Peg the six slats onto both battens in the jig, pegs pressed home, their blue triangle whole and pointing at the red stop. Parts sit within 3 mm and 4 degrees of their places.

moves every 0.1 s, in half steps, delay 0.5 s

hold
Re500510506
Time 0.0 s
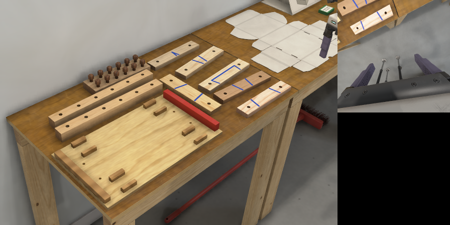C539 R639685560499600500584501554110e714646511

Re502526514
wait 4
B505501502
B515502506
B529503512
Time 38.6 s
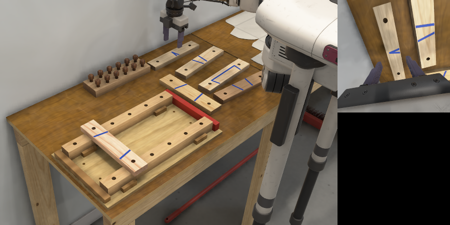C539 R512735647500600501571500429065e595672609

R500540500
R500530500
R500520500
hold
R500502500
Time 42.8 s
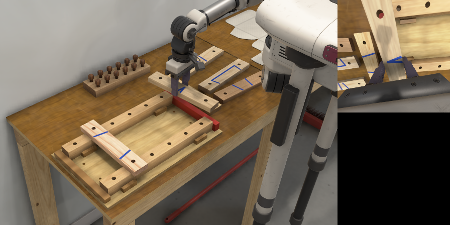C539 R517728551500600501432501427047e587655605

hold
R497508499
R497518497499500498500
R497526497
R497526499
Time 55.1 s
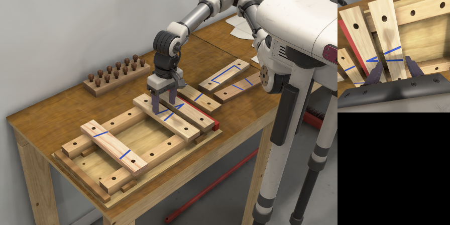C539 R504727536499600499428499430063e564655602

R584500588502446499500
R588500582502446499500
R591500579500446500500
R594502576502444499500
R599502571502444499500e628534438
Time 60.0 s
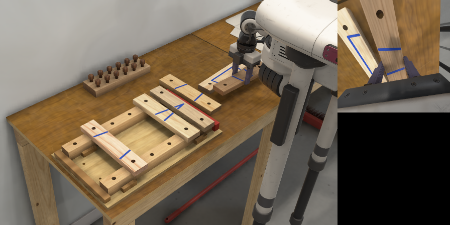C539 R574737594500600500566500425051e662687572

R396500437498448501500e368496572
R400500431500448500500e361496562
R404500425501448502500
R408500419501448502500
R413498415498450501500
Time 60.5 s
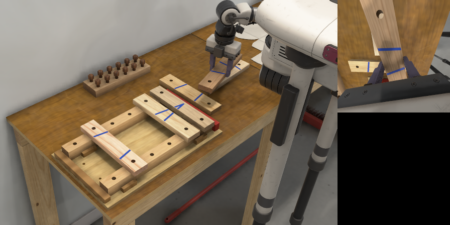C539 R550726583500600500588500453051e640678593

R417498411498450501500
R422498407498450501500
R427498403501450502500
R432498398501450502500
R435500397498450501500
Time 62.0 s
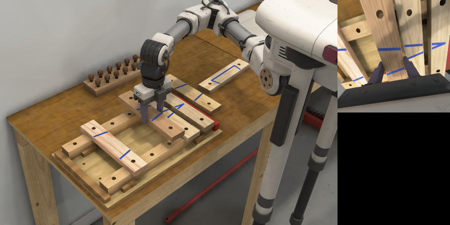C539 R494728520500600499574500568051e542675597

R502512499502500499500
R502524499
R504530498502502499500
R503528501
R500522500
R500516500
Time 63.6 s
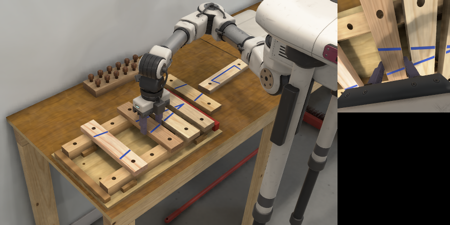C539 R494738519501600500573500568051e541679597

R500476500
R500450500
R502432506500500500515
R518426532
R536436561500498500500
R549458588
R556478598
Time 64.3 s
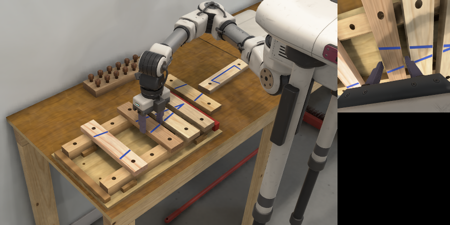C539 R494735519501600500573500568059e541678597

R558494604
R560498603e634504531
R561500605e640486518
R561500605502498499500
R560500603
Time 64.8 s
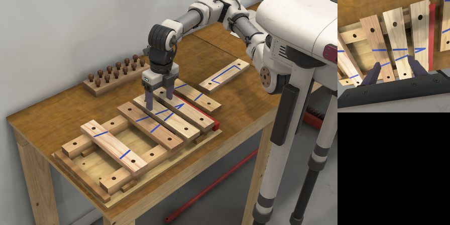C539 R502720534500600499573500569074e560672605

R557504602
R555518601
R551538591500500500500
R538556566
R522564538
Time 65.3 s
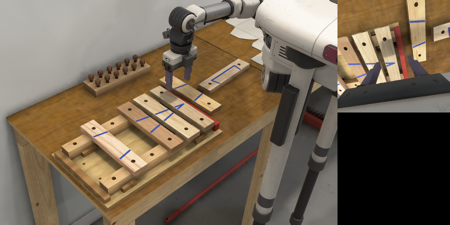C539 R516719558500600499572501569074e587672609

R507554517
R502534506
R501516502
R500508500
hold
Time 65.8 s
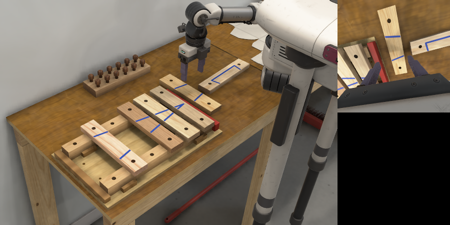C539 R528728580500600499572501570074e614681606

hold
hold
R500518500500498500500
R500538500
R500552500
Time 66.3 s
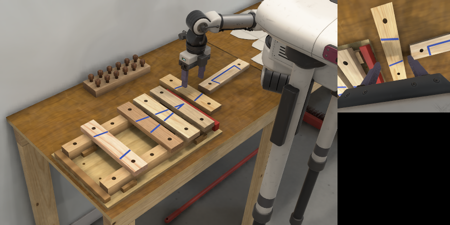C539 R529735581500600500572500570074e616685605

R500552500
R500548500
R500540500
R498530501
R498520501
hold
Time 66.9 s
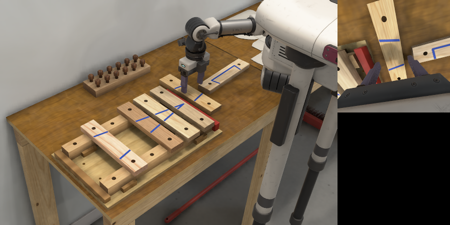C539 R529742581500600500571500570074e617688605

R502502499
hold
R500500500500500500472
hold
hold
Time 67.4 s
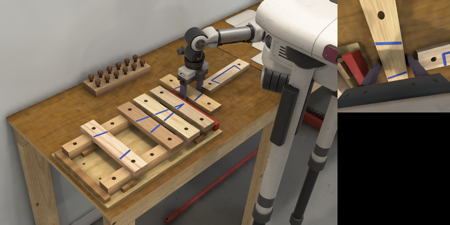C539 R529751581500600500571500570074e617692605

hold
hold
hold
hold
hold
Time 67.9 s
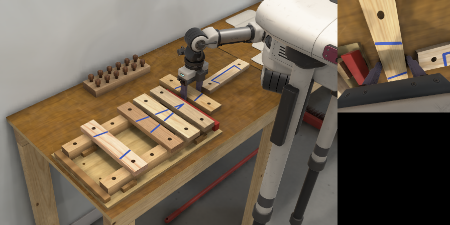C539 R529751581500600500571500570062e617692604

R500488500
R499474498
R498450494e495482504
R494430490e485476506
R482414473e464464513
R470412454e443450519
R456430430
R445452415
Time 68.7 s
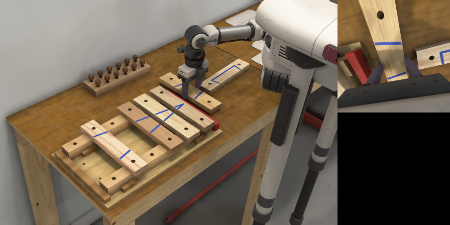C539 R529747581500600500571500570057e617691605

R439476404
R435490401500502500500
R434498399
R434500399e367492488
R434500399498500501500e366496475
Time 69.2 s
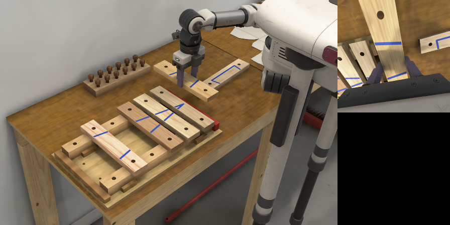C539 R522728570500600500571500570057e606682608

R434500399e371490467
R434498399e376488458
R434498399
R434500399
R436502403500502500500
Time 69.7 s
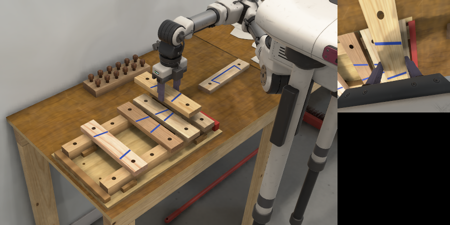C539 R504726542501600500572500569057e567676607

R444506413
R453512429
R471516456499500503500
R485516480
R496512495
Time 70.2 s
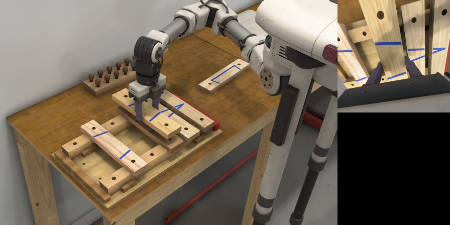C539 R489726519501600500572500569057e542673597

R500508500
hold
hold
hold
R498510501
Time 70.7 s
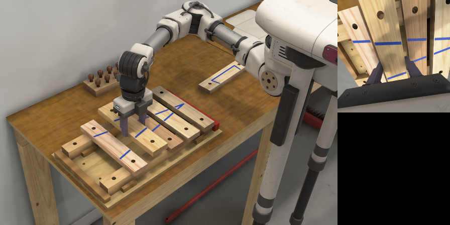C539 R481730506500600500573500569057e527673585

R498522501
R500530500
R500528500
R500520500
R500514500
R500508500
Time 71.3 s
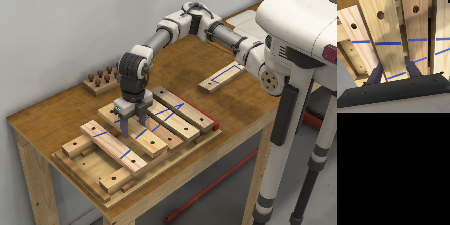C539 R481731506500600500573500569057e527674585

R500506500500498500510
R500502500500498500506
hold
hold
hold
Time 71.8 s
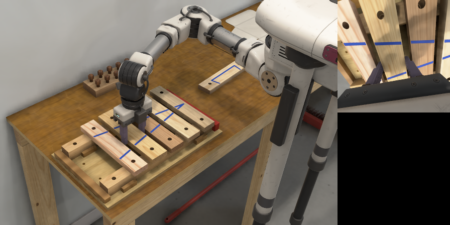C539 R481737506500600500573500569057e526677585

hold
hold
hold
R500490500
R500476500
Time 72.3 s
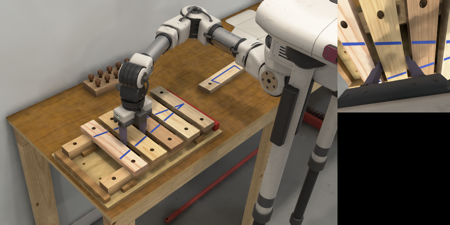C539 R481738506500600500572500569063e526677585

R500450500
R504432505502502499509
R523426529502512499500
R543436558500524500500
R562458582500534500500e587484563
R571480592500538500500e601498566
R574496595500538500500
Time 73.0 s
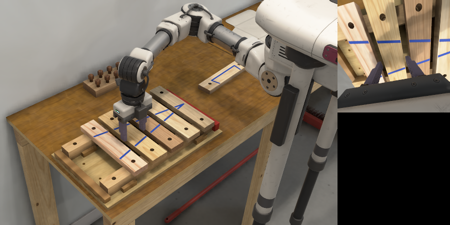C539 R481731506500600500572500569063e526675585

R575500597500538500500
R575500597502540499500
R575500597501540497500
R574502595499540498500
R574502595500540500500
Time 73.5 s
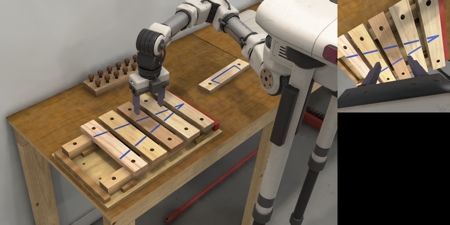C539 R493720523500600500587500550072e542669596

R574500595502540499500
R575500597502538499500
R573500597500538500500
R572500596500538500500
R572500596501540497500e626494465
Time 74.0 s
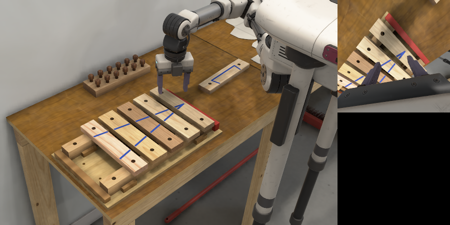C539 R512720548500600499598500518072e576670608

R574500595501540497500e617476453
R574498595500540500500e609484448
R572498596500538500500e594496450
R572500596500538500500e580506452
R572504596502538499500e566508455
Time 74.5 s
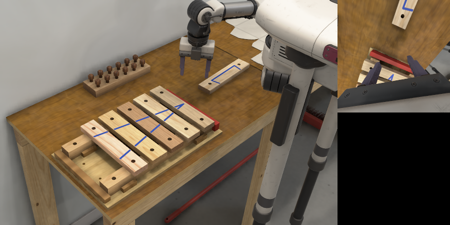C539 R530720572499600500599501484072e611674606

R569518593502538499500
R563536584500534500500
R547558561500526500500
R527566539500516500500
R511554517
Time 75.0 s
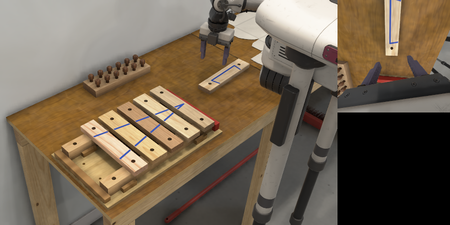C539 R549720597500600499587500451072e638672594

R502534506502502499500
R500516500
R499508498
R500504500
hold
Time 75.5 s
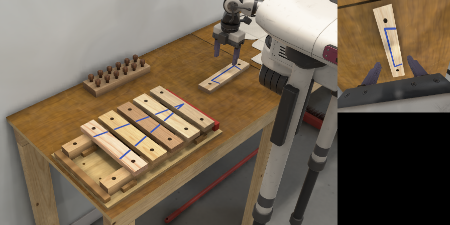C539 R561731613500600499574500433072e648678587

hold
hold
R500516500
R498534501
R498548501
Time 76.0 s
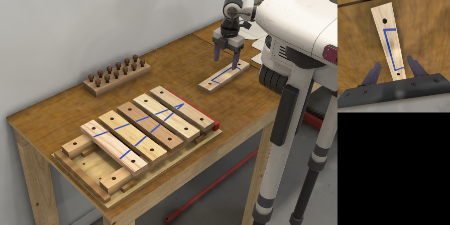C539 R561735613500600500574500433072e648681587

R498552501
R500548500
R500542500501500502500
R500530500
R500520500
R500508500
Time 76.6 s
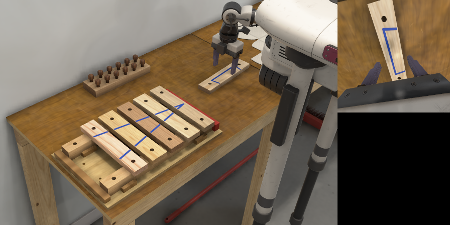C539 R561742613500600500574500433072e648683587

hold
hold
R500500500500500500472
hold
hold
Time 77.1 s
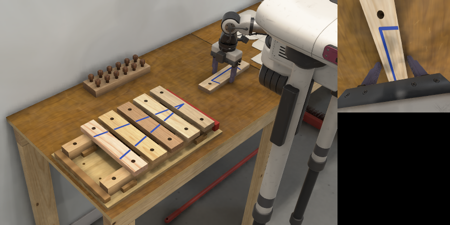C539 R561750613500600500574500433072e649688586

hold
hold
hold
hold
hold
R500488500
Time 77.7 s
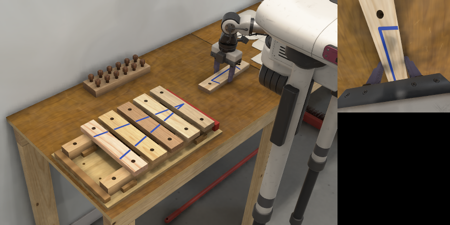C539 R561751613500600500574500433056e649688586

R499470498e500494500
R495442493500498500500
R490420487500496500500
R475410467500490500500
R459412448499482498500
R442434429499476498500
R431460416500472500500
R425482408500470500500
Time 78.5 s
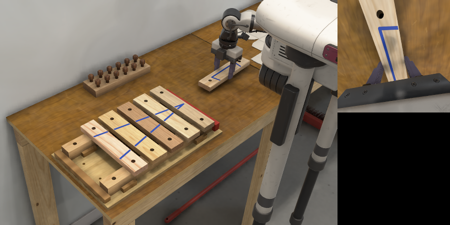C539 R561745612499600500574501433055e649686586

R423494404500468500500
R423500404500468500500
R423502404498468501500
R424500406498468501500e386498543
R422500407500470500500
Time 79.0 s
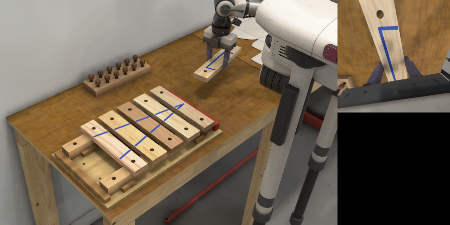C539 R550727599500600500584500445055e640676593

R421500405500470500500
R421498405500468500500
R421498405498468501500
R421498405498468501500
R423500404498468501500
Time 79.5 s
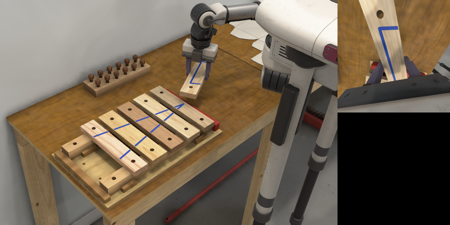C539 R530726574500600500596500471055e616673605

R424500406500470500500
R422498407501470502500
R421498405499468503500
R421498405498468501500e377504445
R421500405498468501500e383508436
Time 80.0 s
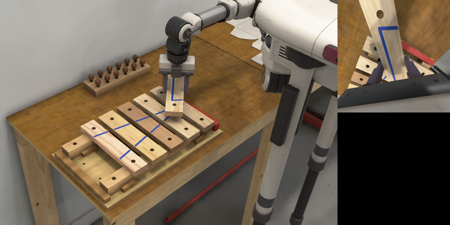C539 R511726550501600500600499497055e580670609

R421498405500470500500e388506428
R421498405500470500500
R421498405500470500500
R421500405499468503500
R421500405499468503500
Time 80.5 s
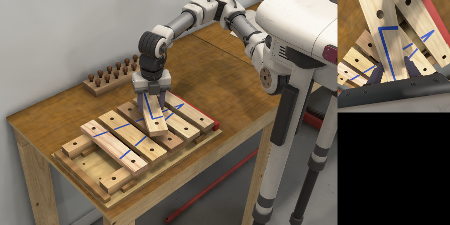C539 R491726526500600500597500525055e546668598

R424500406498470501500
R430506414500472500500
R440512428501476502500
R459516452499484503500
R477518477498492501500
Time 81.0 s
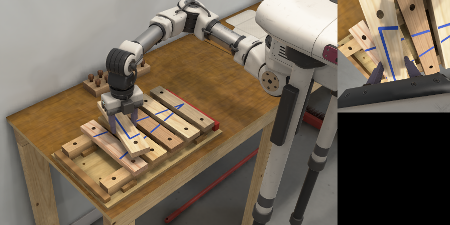C539 R472726502501600500587499550055e520669578

R492514497
R498508501
hold
hold
hold
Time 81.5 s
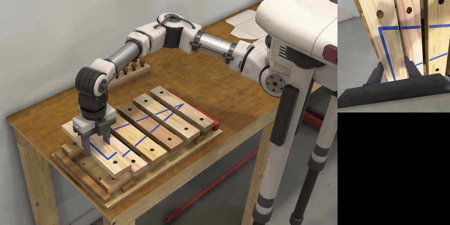C539 R455729481501600500573500568055e506672556

R499510503501500502500
R499522503
R501530502
R502530499
R500524500
R500516500
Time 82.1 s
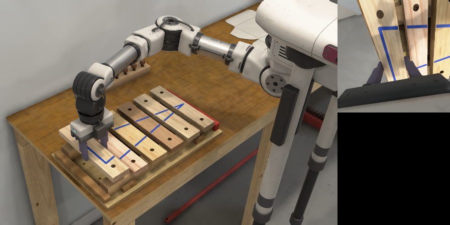C539 R455730481501600500573500569055e506673556

R500508500
R500504500500500500510
R500502500500500500508
hold
hold
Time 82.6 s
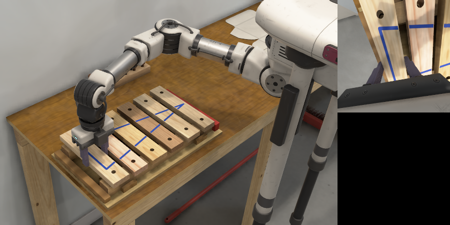C539 R455737481500600500573500569055e506676557

hold
hold
hold
hold
R500488500
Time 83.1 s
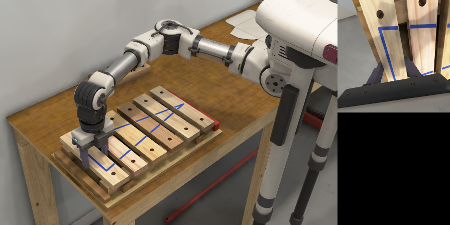C539 R455738481500600500573500569056e506676557

R500472500
R500446500
R499428507501500502468
R497426540
R491438577
R489462609
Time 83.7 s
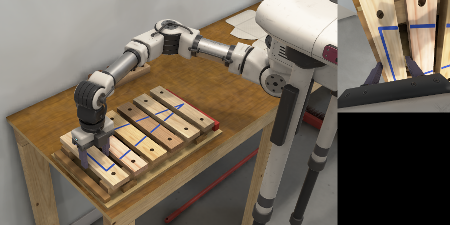C539 R455736481500600500573500569063e506675557

R486480618
R488494622
R488498622
R488500622
R488500622
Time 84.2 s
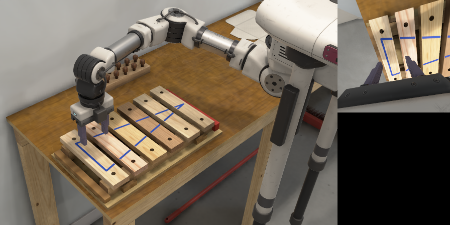C539 R454721491499600500573501569063e509668561

R487500620
R485500621499500498500e535512537
R485500621
R486500623
R488498622
